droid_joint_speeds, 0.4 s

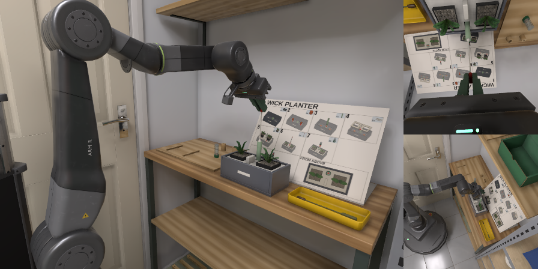R joints -55 15 71 1 46 0, 448 452 257, 41 61 -67, -83 56 0, 8. Torso joints 275. Base. Camera 428 -360 357, -21 95 -24, 98 22 1

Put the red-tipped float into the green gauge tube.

[-0.01, 0.07, 0.38, 0.00, -0.45, 0.00, 1.00, 0.000, 0.000, 0.000, 0.000]
